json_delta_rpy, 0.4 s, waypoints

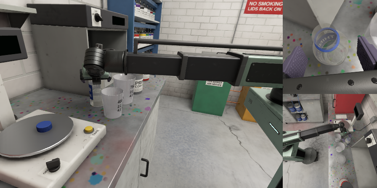R 806 69 139, 46 -68 -57, -83 -56 0, 94. Base. Camera 441 618 343, 25 -88 -40, -95 -29 5

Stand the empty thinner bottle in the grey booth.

{"arm": {"position": {"x": 0.1, "y": 0.0, "z": -29.1}, "grip": 0.99}, "base": {"forward": 0.1, "left": 0.0, "turn_left": 0.0}}
